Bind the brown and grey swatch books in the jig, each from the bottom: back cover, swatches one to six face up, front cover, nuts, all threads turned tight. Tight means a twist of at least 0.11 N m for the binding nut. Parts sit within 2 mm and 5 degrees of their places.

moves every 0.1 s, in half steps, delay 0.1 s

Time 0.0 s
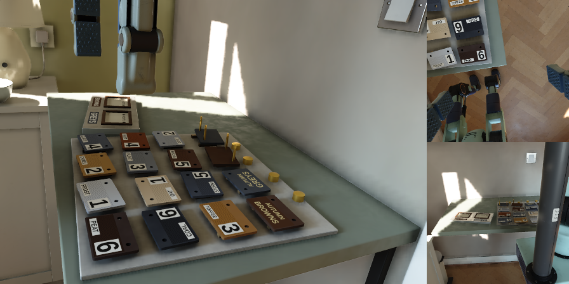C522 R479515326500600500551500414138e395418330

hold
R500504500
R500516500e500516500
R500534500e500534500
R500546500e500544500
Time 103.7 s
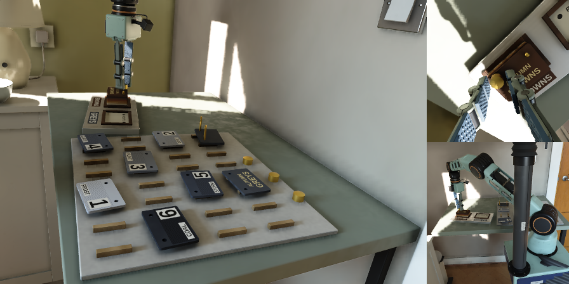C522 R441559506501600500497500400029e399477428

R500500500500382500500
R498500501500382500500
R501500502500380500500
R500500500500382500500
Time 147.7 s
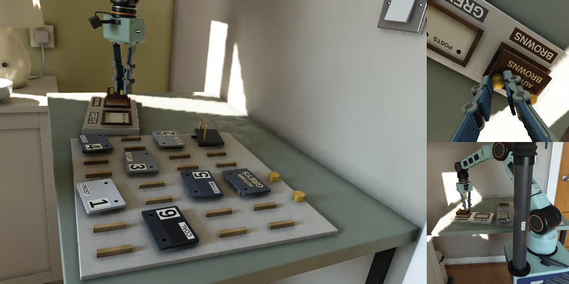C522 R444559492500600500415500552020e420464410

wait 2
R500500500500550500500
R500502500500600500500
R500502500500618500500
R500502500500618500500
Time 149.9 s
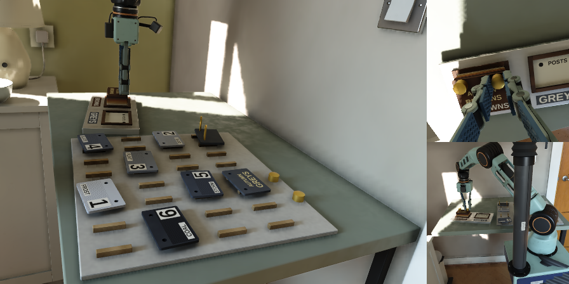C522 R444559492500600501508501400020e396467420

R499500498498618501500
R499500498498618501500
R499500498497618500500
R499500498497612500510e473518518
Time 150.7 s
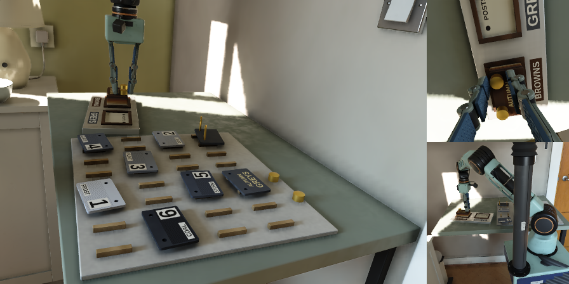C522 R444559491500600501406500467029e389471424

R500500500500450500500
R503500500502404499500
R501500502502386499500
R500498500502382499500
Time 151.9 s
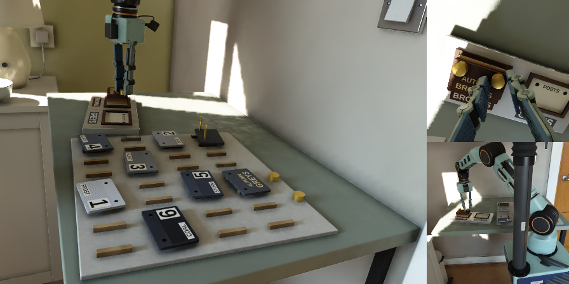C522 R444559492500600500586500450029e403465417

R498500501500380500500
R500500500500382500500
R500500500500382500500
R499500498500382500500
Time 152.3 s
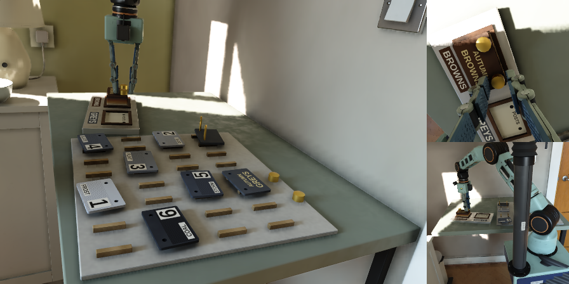C522 R444559492500600500597500526029e407464415

R500500500500382500500
R500500500502382499500e516498491
R500500500502380499500
R499500498500380500500
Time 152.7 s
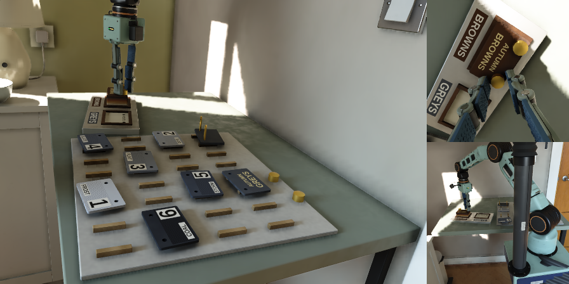C522 R444559492500600500540500592029e412463413

R502500499500382500500
R500500500500382500500
R499500498500380500500
R502500499500392500486
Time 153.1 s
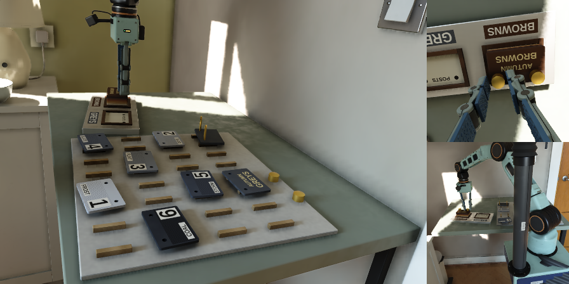C522 R444559492500600500453500588029e418464411

R502500499500430500500
hold
hold
R500502500500500500500
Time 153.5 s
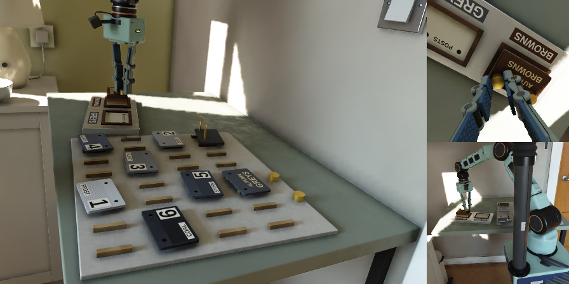C522 R444559491500600500415500552020e421464409

hold
R500502500500500500493
R500502500500502500504
hold
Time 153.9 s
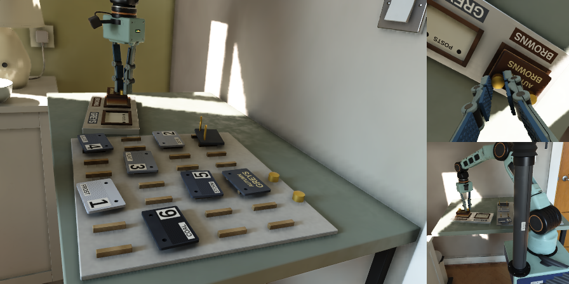C522 R444559491500600500415500552020e421464409

R500502500500500500500
hold
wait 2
R500502500500548500490e484496506
R500502500500598500500
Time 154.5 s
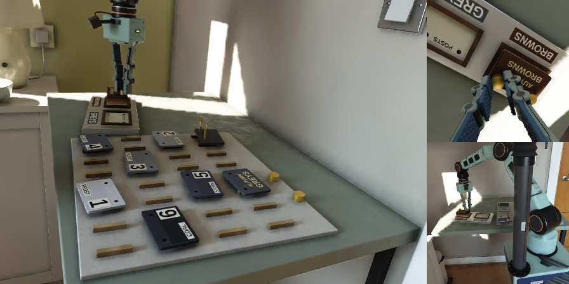C522 R444559491500600500415500552020e421464409

R500502500500616500500
R500502500500618500500
R500502500500616500500
R501502502498618501500
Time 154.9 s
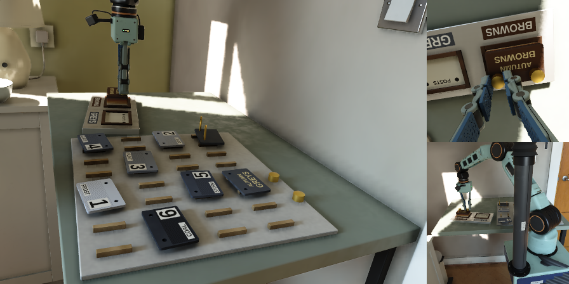C522 R444559491500600501478500598020e416463411

R501502502498618501500e472504513
R501502502500618500500
R500502500500618500500
R501502502500618500500
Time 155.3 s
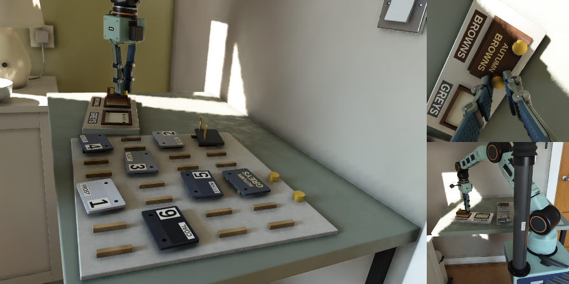C522 R444559492500600500561500579020e411464414

R501502502498618501500
R501502502498618501500
R500502500500616500500e472506513
R500502500499616498500
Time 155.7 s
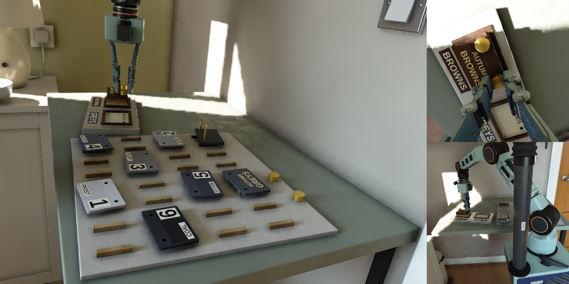C522 R444559492499600500600501502020e406464415

R500502500498618501500
R500502500498616501500
R499502498498616501500
R499502498500616500500e471506512
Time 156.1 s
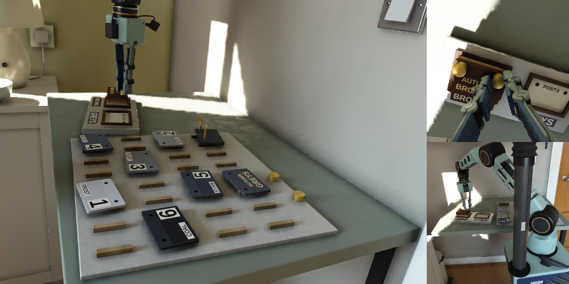C522 R445559492500600500556500417020e400466419

R500502497500616500500
R499502498498618501500
R499502498498616501500
R499502498498614501500
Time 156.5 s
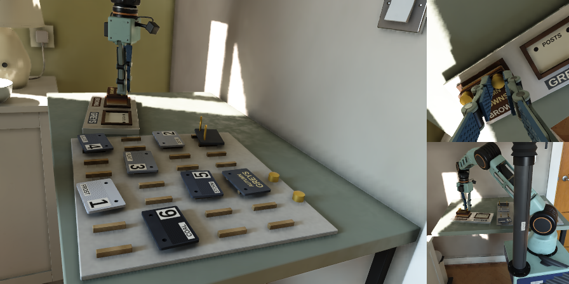C522 R444559491500600500483500402020e395467421

R500502497498604501500
R500502497498592501500e476514512
R497502497498586501500
R497502497497586500500
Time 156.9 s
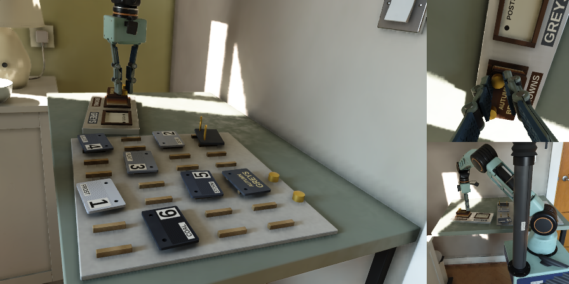C522 R444559491499600501419500442019e391470423

R497502497497586500500
R499500498498578501500
R497500500498548501500
R498500501500518500500
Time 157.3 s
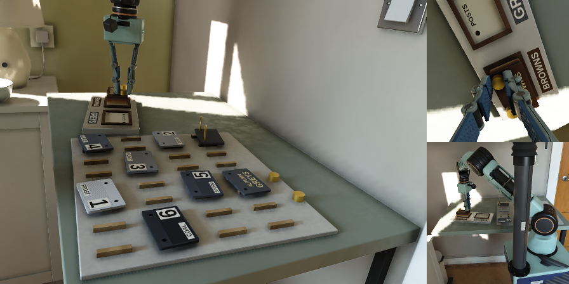C522 R444559491500600500400500500020e387472425

hold
hold
R500500500500500500510
hold
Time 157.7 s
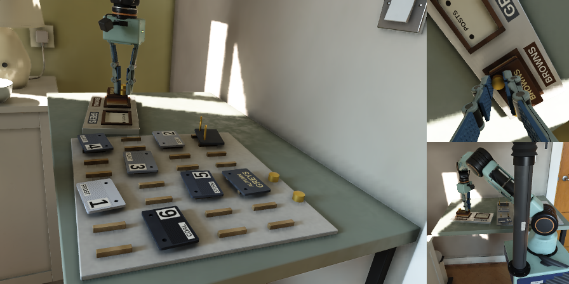C522 R444560491500600500400500508019e387473425

R500500500
hold
R500498500
R502484499
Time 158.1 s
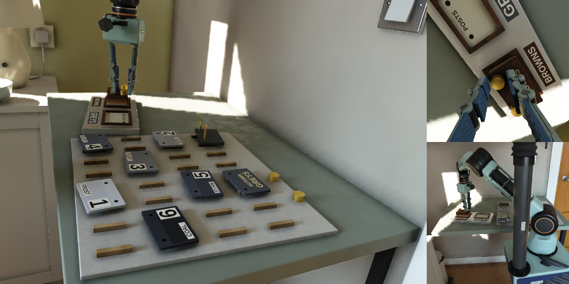C522 R444559491500600500400500508029e387473425

R508468494500496500540
R531466474500486500540
R559472455500470500540
R577484440500446500534
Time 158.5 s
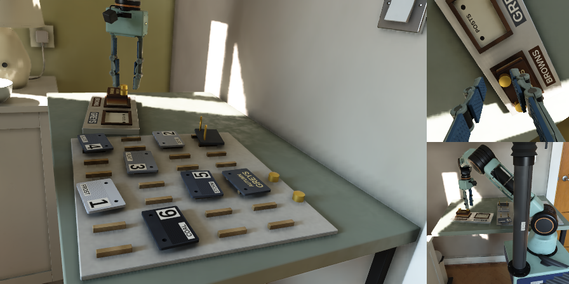C522 R448554487501600500400501500048e388470423

R583494435501424502500e549478477
R585498433500412500500
R585500433500410500500
R583500435502410499500
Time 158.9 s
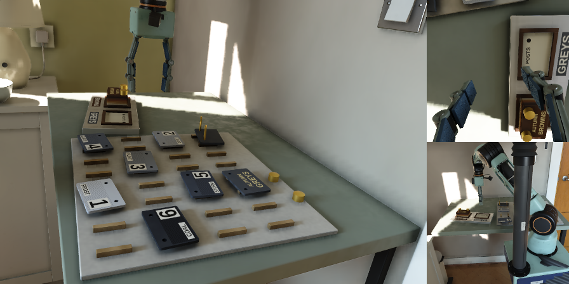C522 R469552471499600500421499439076e402464416

R587500432502408499500
R585500433502406499500
R586502435500408497500
R585506436500414497500
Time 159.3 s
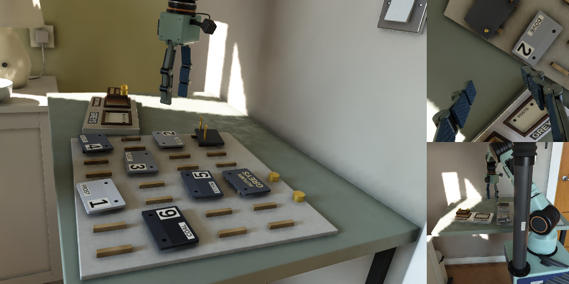C522 R485552458499600500471500404076e412462411

R580510437499424498500
R561516451500448500500
R538520470500474500500
R518512487500490497500
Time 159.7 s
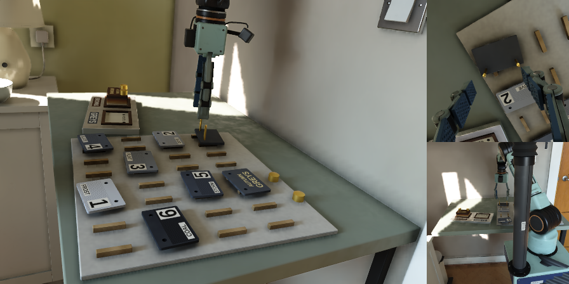C522 R500555445499600500518500402076e424463406

hold
R500500500500500500500
R500500500
hold
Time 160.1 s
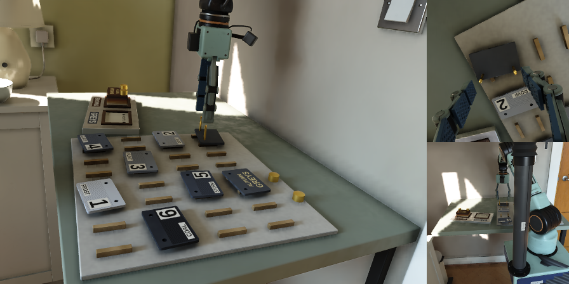C522 R502556444500600500520500402076e426463405

R498500501
R498506501
R500514500499500498500e496506511
R500528500
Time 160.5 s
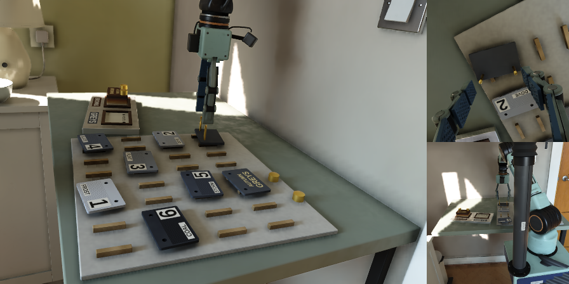C522 R502557445500600500520500402076e426463405

R498540501
R502536499
R502524499500500500482
R500514500
